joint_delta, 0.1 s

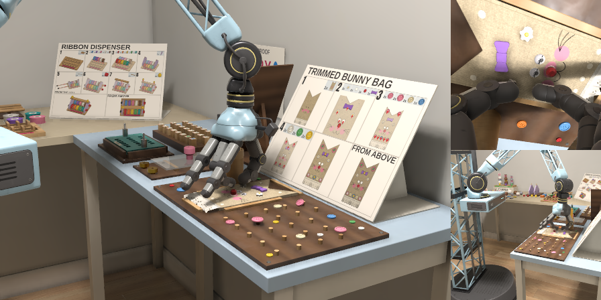R joints -22 45 -39 113 40 41 136, 640 -87 19, -7 -2 -100, -100 -5 7, 16, tips 0 -21 157, 30 120 161, 0 18 160, -30 124 158. Torso joints 476. Base. Camera -202 -1001 426, 64 72 -26, 75 -66 0

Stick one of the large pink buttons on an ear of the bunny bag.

R502503502500502498499501t500500500i500503497m500500500r500500500 B500500500
